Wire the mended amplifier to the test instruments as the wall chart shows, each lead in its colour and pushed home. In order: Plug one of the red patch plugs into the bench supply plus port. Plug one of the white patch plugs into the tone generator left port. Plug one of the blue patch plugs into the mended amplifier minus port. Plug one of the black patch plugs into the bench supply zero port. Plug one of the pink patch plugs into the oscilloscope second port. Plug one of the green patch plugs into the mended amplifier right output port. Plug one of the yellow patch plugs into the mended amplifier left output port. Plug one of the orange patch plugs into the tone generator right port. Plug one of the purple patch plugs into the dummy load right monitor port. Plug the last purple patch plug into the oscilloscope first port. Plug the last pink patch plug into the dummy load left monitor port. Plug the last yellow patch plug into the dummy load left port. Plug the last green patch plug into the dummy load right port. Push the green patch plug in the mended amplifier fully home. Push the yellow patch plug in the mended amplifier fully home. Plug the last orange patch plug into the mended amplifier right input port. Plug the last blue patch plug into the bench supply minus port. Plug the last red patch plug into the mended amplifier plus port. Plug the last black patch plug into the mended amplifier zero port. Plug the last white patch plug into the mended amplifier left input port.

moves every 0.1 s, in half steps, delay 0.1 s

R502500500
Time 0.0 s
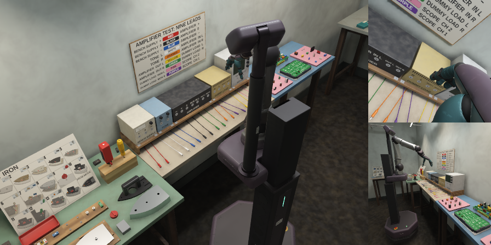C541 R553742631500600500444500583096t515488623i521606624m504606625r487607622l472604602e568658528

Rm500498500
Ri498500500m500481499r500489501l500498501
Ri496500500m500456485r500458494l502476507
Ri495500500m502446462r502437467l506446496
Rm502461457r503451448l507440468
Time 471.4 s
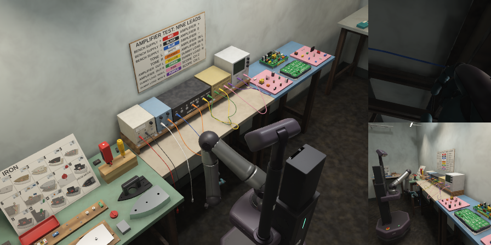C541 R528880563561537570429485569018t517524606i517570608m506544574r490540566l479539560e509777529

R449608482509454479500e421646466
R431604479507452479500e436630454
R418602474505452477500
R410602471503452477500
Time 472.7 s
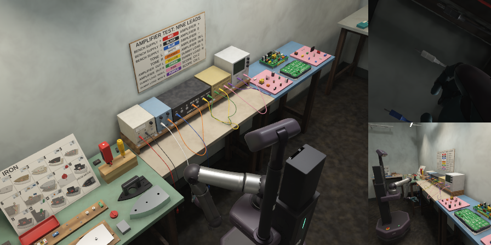C541 R505909557528522593404500529018t517524606i517570608m506544574r490540566l479539560e493811515

R539520555501468504500
R544524563501464504500e498570500
R546524563501462504500e497588476
R544524561499462504500e497596460
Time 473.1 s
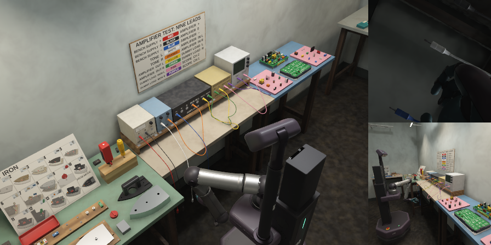C541 R509911564515522596401498515018t517524606i517570608m506544574r490540566l479539560e493817516

R532516544498472502500e499578458
Re501546474
hold
hold
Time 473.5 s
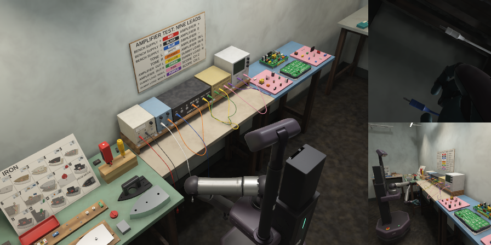C541 R514915572498523597400497498018t517524606i517570608m506544574r490540566l479539560e493830510

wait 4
R500498502
hold
hold
hold
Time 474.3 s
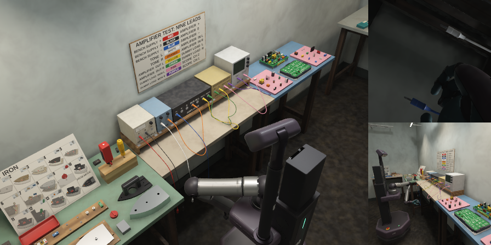C541 R514915573497523597400497498018t517524606i517570608m506544574r490540566l479539560e493830510

R499504510498500500500t500505500i500495500
R498508518496500501500t500503499i501497499r500500499l500500499
R499510524t500504500i500496500r499500500
R499510524t500501499i500498499m500500499r500500499
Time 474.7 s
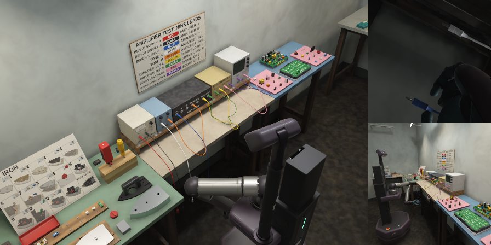C541 R514916575498524597400497498013t517527606i517567607m506544574r490540566l478539559e493831511

R501508524t500501500i500499500m500500501r500500501
R501506522i500497499m500500499r500501500
Rt500499501i500500501m500500501
R501502510498500500500t500502499i500497499m500500499r500500499
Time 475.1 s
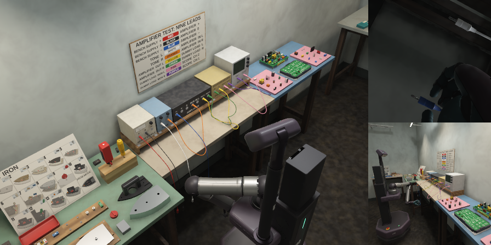C541 R514917578498524597400497498011t517528606i518565607m506543574r490541566l478539559e493832513

Rt500501500i500501500m500500501r500499500
Ri500501500
Rt500499501r500500501
Rt500504501i500496501
Rt500505500
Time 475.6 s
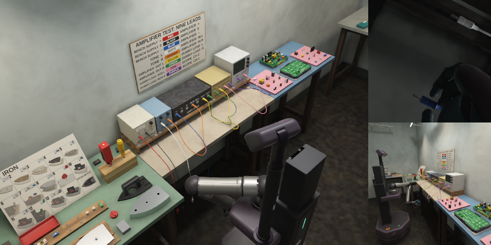C541 R514917579497525597400497498010t517529606i518566607m506543574r490540566l478539559e494831513

Ri500495500
Ri501494500
hold
Rt500501500i500495500
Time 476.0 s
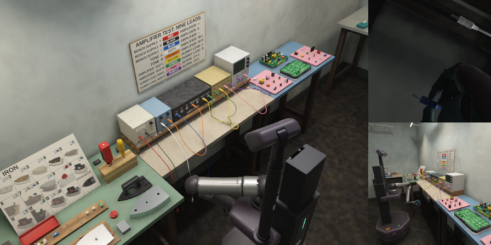C541 R514917579497525597400497498003t517534606i518560608m506543575r490540566l478539559e494831513

Rt500502500i500494499
Rt501501499i501497498m500500499r500500499
Rt501504497i501495496m500500497r500500497l501501498
Rt501507495i501493495m500500497
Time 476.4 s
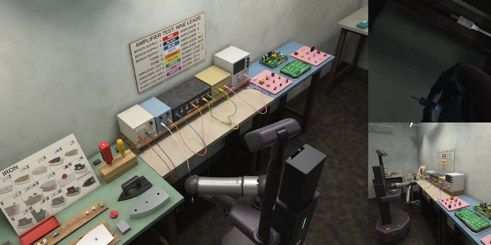C541 R514917579497525597400497498001t517534606i519556608m506543574r490540566l478539559e493831513

Rt501507496i501494496m500500497r500500497l501501497
Rt501508497i502492496m500500497r500500497
Rm500500497r500500497l500500498
Rm500500497r500500497l500500498
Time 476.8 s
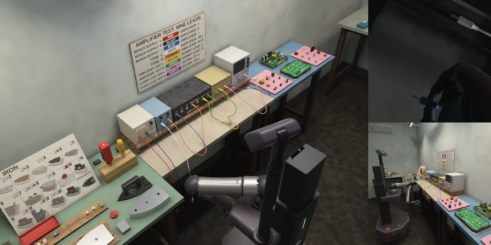C541 R514917579497525597400497498000t518535605i519555607m506543570r490540562l479540556e493831513

Rm500500497r500500497l500500498
hold
Ri500492496m500500497r500501497l500501498
R504496498500500502500
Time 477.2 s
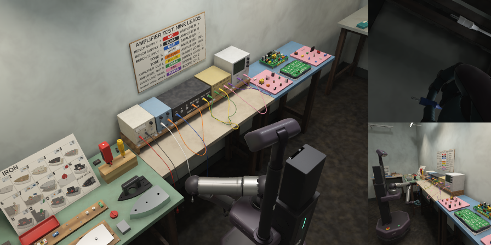C541 R514917579497525597400497498000t517535605i520555608m506544566r490540559l479540553e493831513

R512486484501504506500t501506497i500493496m500501498l500501498
R524474471499510508500m500501498r500501499l500501499
R531460462500516512500i501494497e493478481
R533450461498520516500t501506498m500501499r499502499e489470465
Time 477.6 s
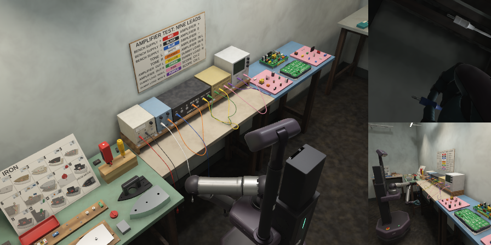C541 R515916577499525597400495500000t518535605i519555608m506544564r490541557l478541551e493831513

R528438464496526519500
R524426469493530521500t501505498
R519416473491536525500t501506497
R516408480489540526500
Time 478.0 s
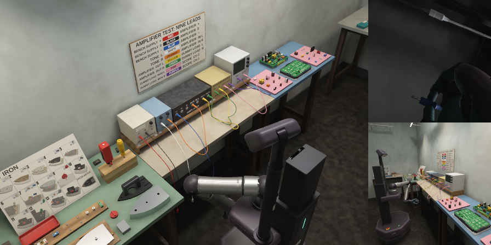C541 R520907571508528596402486513000t518535606i519555608m506545563r490543556l478542551e492823510

R514402482489542528500
R512398484487542528500
R512398482487542528500
R512398484488542530500
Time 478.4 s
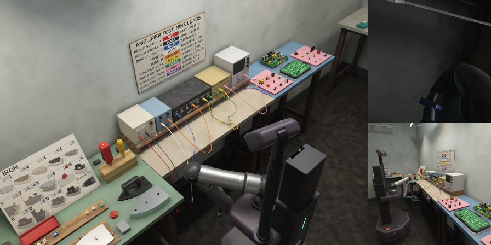C541 R522893568524536590410474534000t518535606i519555608m506545563r490543556l478542551e494802513

R512398484487542528500
R512398484487542528500
R512396484487542528500
R514398484488542530500
